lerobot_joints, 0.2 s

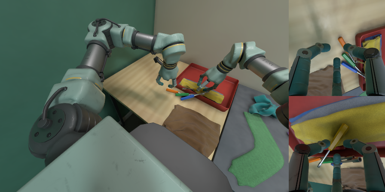R joints 93 -1 -93 45 -105 97 -32, 624 49 59, -1 23 -97, -68 -71 -16, 34, tips 0 -25 147, 21 12 147, -21 13 147. L joints 104 45 -98 121 -131 106 59, 485 217 100, 28 8 -96, 91 28 29, 33, tips 0 25 147, 21 -12 147, -21 -12 147. Torso joints 251. Base. Camera 86 51 481, 49 41 -77, 64 -77 0
{"right_j1.pos": 92.9, "right_j2.pos": -0.6, "right_j3.pos": -93.5, "right_j4.pos": 44.7, "right_j5.pos": -105.0, "right_j6.pos": 96.7, "right_j7.pos": -32.0, "right_grip.pos": 24, "right_thumb_x.pos": 0.0, "right_thumb_y.pos": -25.2, "right_thumb_z.pos": 146.9, "right_index_x.pos": 21.3, "right_index_y.pos": 12.2, "right_index_z.pos": 146.9, "right_middle_x.pos": -21.5, "right_middle_y.pos": 12.7, "right_middle_z.pos": 146.7, "left_j1.pos": 103.8, "left_j2.pos": 45.3, "left_j3.pos": -97.6, "left_j4.pos": 120.7, "left_j5.pos": -131.3, "left_j6.pos": 106.0, "left_j7.pos": 58.9, "left_grip.pos": 24, "left_thumb_x.pos": 0.0, "left_thumb_y.pos": 25.2, "left_thumb_z.pos": 146.7, "left_index_x.pos": 21.2, "left_index_y.pos": -12.5, "left_index_z.pos": 147.0, "left_middle_x.pos": -21.2, "left_middle_y.pos": -12.2, "left_middle_z.pos": 146.5, "t1.pos": 250.6, "forward.pos": 0.0, "left.pos": 0.0, "turn_left.pos": 0.0}

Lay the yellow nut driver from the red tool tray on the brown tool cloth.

{"right_j1.pos": 92.8, "right_j2.pos": -5.7, "right_j3.pos": -95.8, "right_j4.pos": 34.5, "right_j5.pos": -104.3, "right_j6.pos": 100.6, "right_j7.pos": -39.0, "right_grip.pos": 24, "right_thumb_x.pos": 0.0, "right_thumb_y.pos": -25.3, "right_thumb_z.pos": 146.9, "right_index_x.pos": 20.7, "right_index_y.pos": 11.7, "right_index_z.pos": 147.1, "right_middle_x.pos": -22.2, "right_middle_y.pos": 12.6, "right_middle_z.pos": 146.7, "left_j1.pos": 103.8, "left_j2.pos": 45.2, "left_j3.pos": -97.6, "left_j4.pos": 120.7, "left_j5.pos": -131.3, "left_j6.pos": 106.0, "left_j7.pos": 59.0, "left_grip.pos": 24, "left_thumb_x.pos": 0.0, "left_thumb_y.pos": 25.3, "left_thumb_z.pos": 146.7, "left_index_x.pos": 21.2, "left_index_y.pos": -11.8, "left_index_z.pos": 146.8, "left_middle_x.pos": -20.8, "left_middle_y.pos": -11.9, "left_middle_z.pos": 146.6, "t1.pos": 250.6, "forward.pos": 0.0, "left.pos": 0.0, "turn_left.pos": 0.0}
